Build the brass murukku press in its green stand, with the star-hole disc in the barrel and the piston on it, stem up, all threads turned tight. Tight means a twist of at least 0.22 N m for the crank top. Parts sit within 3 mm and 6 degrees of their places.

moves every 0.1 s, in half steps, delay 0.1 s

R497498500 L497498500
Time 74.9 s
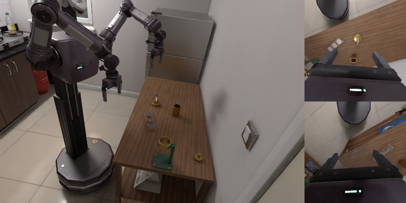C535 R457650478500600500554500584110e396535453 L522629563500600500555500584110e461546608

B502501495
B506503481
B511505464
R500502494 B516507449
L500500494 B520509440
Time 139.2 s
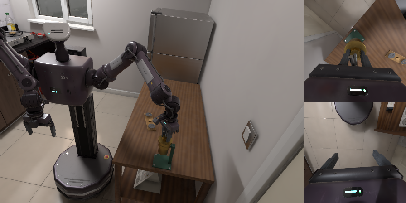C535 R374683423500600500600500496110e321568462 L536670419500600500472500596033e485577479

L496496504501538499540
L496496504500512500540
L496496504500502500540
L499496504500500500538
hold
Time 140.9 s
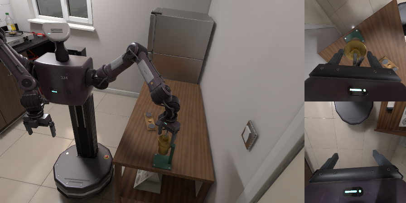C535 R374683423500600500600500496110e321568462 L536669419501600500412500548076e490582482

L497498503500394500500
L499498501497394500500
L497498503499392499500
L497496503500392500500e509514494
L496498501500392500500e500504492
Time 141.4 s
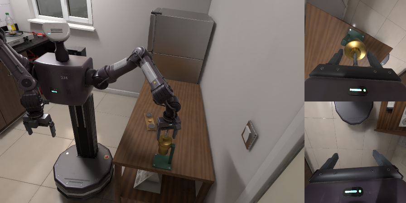C535 R374683423500600500600500496110e321568462 L536669419501600500409500459076e495587484

L496498501500392500500e497498491
L497498503500392500500e496498493
L499498504499394499500e500502494
L499498504499392499500e501504496
L497498503500394500460e499500493
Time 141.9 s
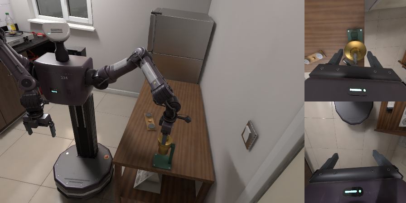C535 R374683423500600500600500496110e321568462 L535669419501600500498500400076e495587484

L497498503500400500460e500502492
L499496501500412500460e499502493
L497498503500446500500
L497498503
hold
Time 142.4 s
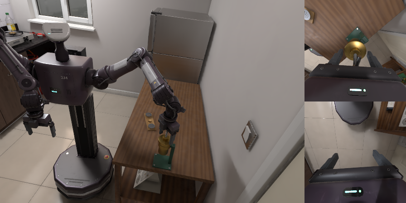C535 R374683423500600500600500496110e321568462 L535669419500600501557500418076e495587483

hold
L497496503499500499500
L497496503499500499460
L497498503500500500460
L499498501500500500461
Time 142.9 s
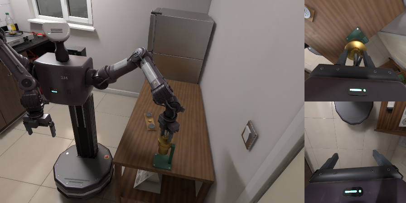C535 R374683423500600500600500496110e321568462 L535669419501600500557499418034e495587484

hold
hold
L497498503500542500500
L497500503500584500500
L499500504500600500500
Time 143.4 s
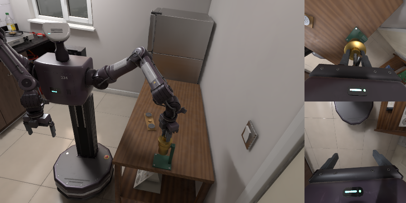C535 R374683423500600500600500496110e321568462 L535669419501600500520499402033e494585483

L499498504500600500500
L499498504500600500500
L497498503501600499500
L497498503501598499500
L497498503501598499500e493496487
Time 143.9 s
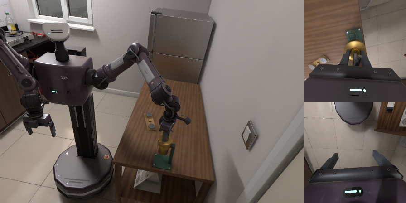C535 R374683423500600500600500496110e322568462 L535669419500600499439500421033e488580481

L499498504501600499500e504506493
L499498504501600499500e503506492
L499498504501598499500e497502489
L497498503501600499500e499502490
L497498503501600499500e500502492
